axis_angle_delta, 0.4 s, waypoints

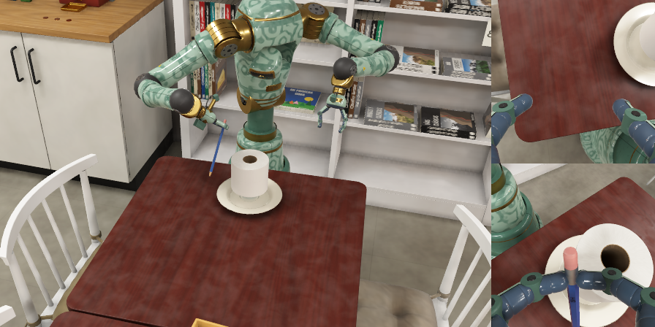R 245 -271 979, 3 74 -67, 97 14 19, 3, tips 0 -8 84, 0 7 84. L 393 -4 981, 28 -41 -87, -82 -57 0, 52, tips 0 31 96, 0 -31 97. Camera 1495 -928 1798, -72 42 -56, 50 87 1

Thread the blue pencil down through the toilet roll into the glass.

right position: 2.8 1.3 5.5; rotation: 0.87 0.25 -0.41 18.2; gripper: 0.0; thumb: 0.0 0.3 -0.1; index: 0.0 -0.4 -0.2
left position: 0.0 0.0 0.0; thumb: 0.0 0.0 0.0; index: 0.0 -0.1 0.0
